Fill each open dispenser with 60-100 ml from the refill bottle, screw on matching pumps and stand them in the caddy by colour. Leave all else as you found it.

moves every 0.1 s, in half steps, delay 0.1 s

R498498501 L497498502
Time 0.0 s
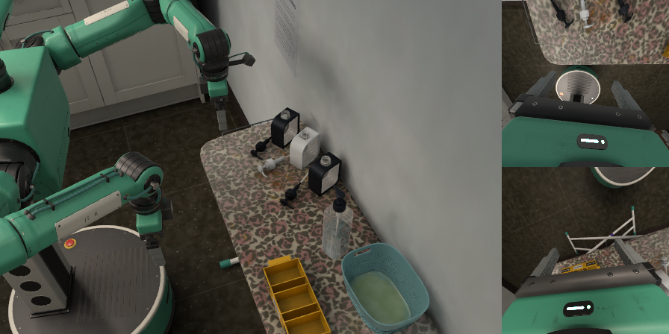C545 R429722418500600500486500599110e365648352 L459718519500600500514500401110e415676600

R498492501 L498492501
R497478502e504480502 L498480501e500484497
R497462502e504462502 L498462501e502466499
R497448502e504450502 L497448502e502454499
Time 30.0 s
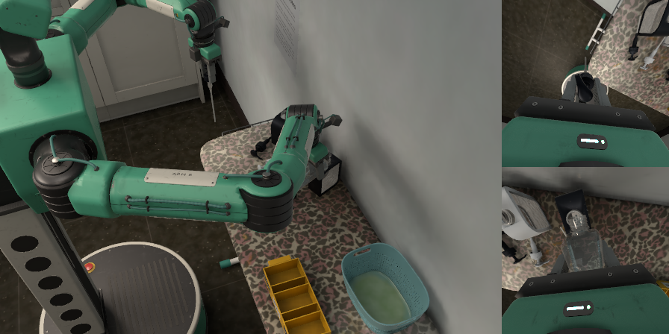C545 R522758497514598510556500417056e487678407 L445731578500600499560499420031e373679636

hold
hold
hold
R486502498498496504500
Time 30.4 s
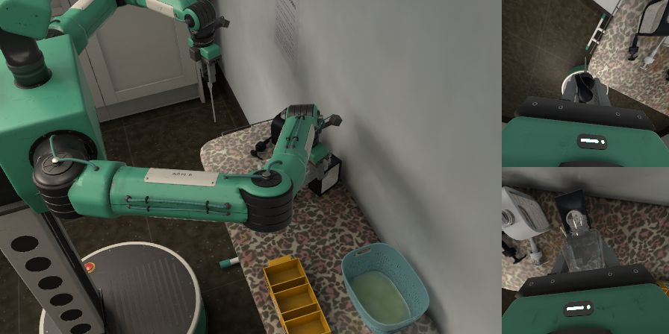C545 R522758497514598510556500417056e487678407 L445731578500600499560499420031e373679636

R476506498495494506500
R479506496495492506500
R491502494495492506500
R498498494496494508500
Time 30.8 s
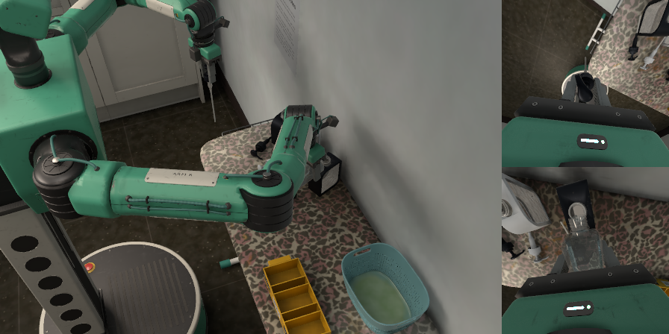C545 R518759497511599508560500420056e487679407 L445731578500600499560499420031e373679636

R499496496493494508500
R498494497493496508500
R498494497495498506500
hold
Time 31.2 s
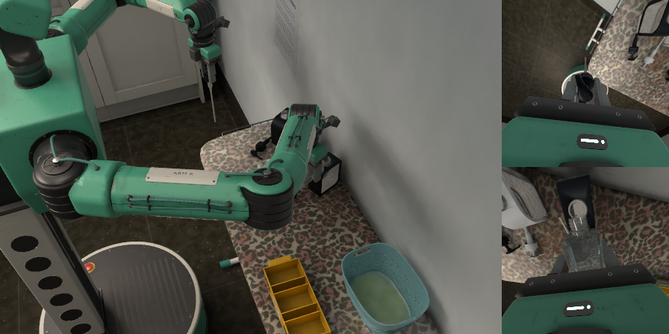C545 R518759497506600505563500422056e488679409 L445731578500600499560499420031e373679636

R498496497498500501500
R499496498498500501500
hold
hold
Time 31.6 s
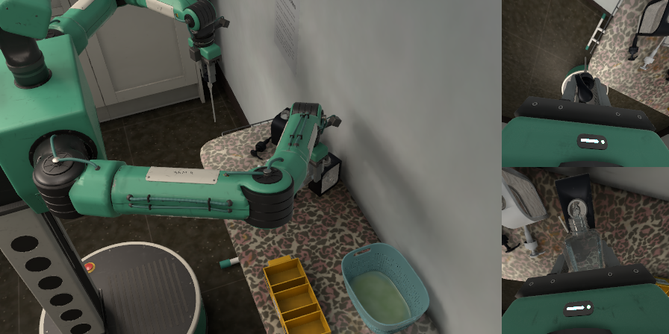C545 R519759496504600503563500422056e488679410 L445731578500600499560499420031e373679636

R498496497
R498496497498500501500
hold
hold
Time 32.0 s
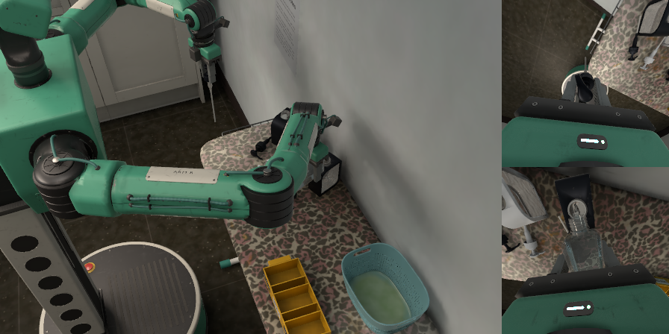C545 R518759496504600503563500422056e488679410 L445731578500600499560499420031e373679636

hold
R496494498
R496494498500500503500
hold
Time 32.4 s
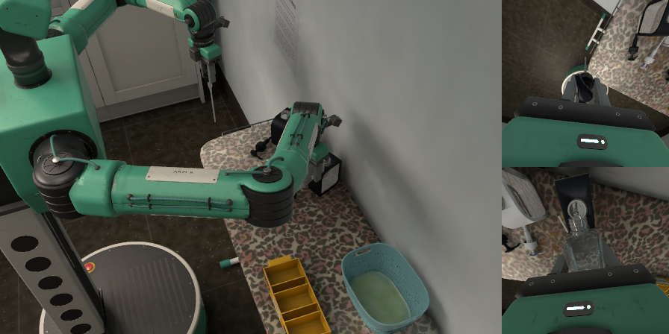C545 R518759496504600503563500422056e488679410 L445731578500600499560499420031e373679636

R499496498498500501500
hold
R499496498498500501500
hold
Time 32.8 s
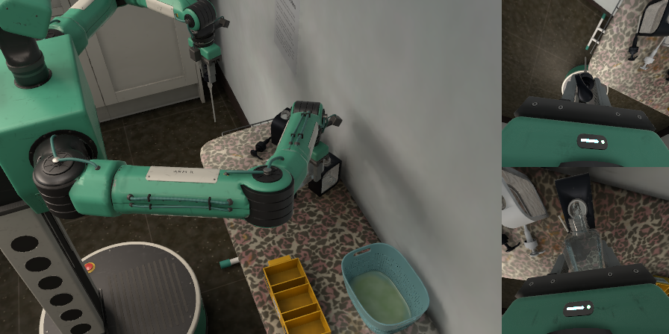C545 R518759496503600502563500422056e488679410 L445731578500600499560499420031e373679636

hold
hold
R498496497498500501500
hold
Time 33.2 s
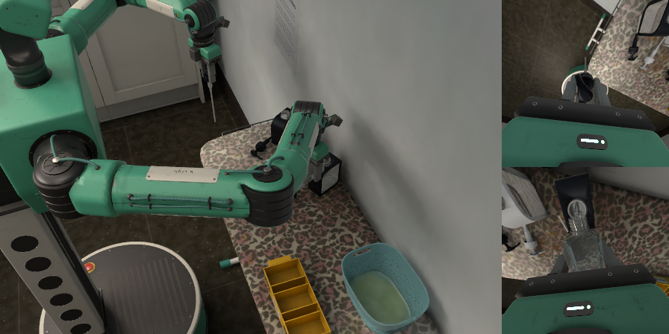C545 R518759496503600502563500422056e488679410 L445731578500600499560499420031e373679636

hold
R497494500
hold
R497496500498500501500
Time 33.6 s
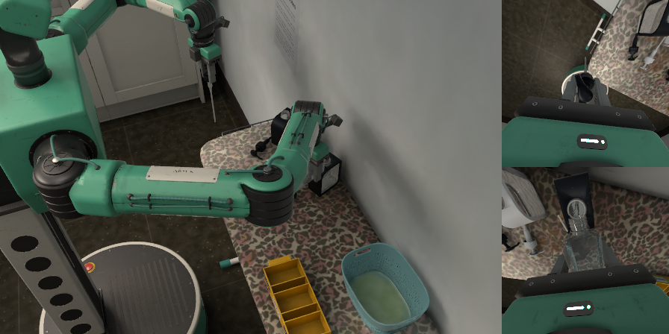C545 R518758496502600502563500422056e488679411 L445731578500600499560499420031e373679636

R498496497
hold
hold
hold
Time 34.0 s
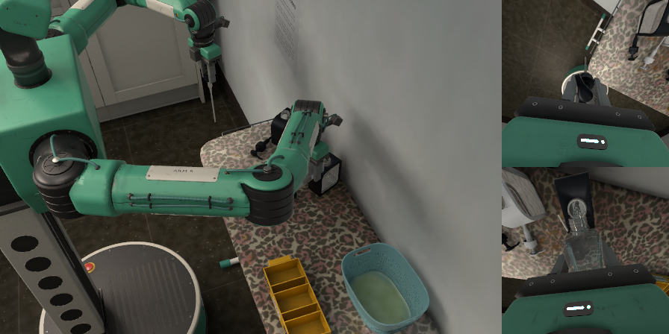C545 R518758496502600501563500422056e488679411 L445731578500600499560499420031e373679636

R499496498500500503500
hold
hold
hold
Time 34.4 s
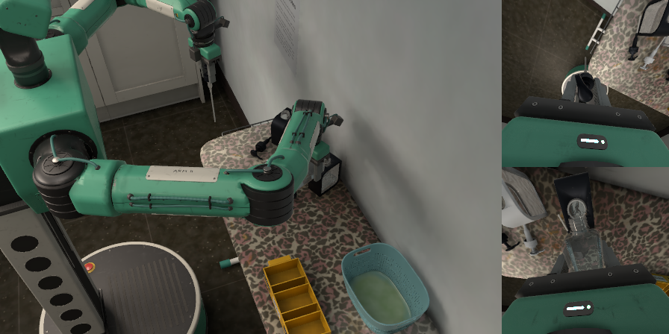C545 R518758496501600501563500422056e488679411 L445731578500600499560499420031e373679636

hold
hold
hold
hold
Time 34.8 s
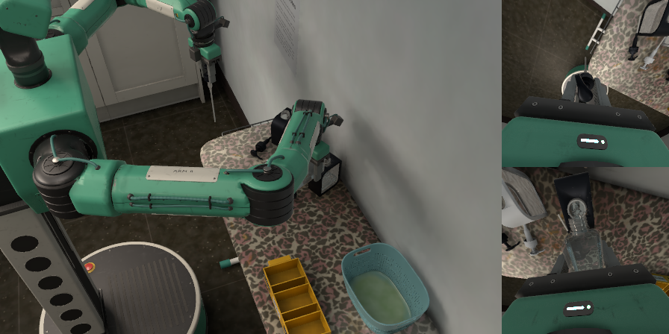C545 R518758496501600501563500422056e488679411 L445731578500600499560499420031e373679636

hold
hold
R496496498498500501500
hold
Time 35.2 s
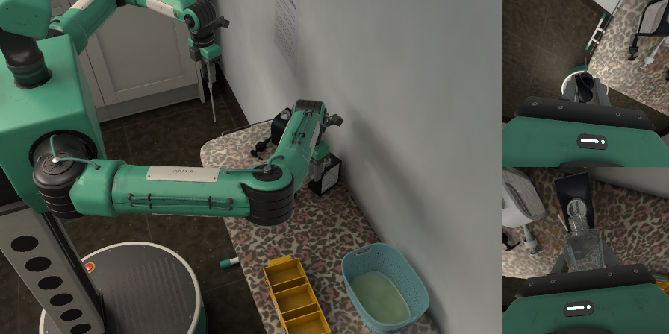C545 R518758496501600501563500422056e488679411 L445731578500600499560499420031e373679636

hold
R499496498
hold
R499496498498500501500
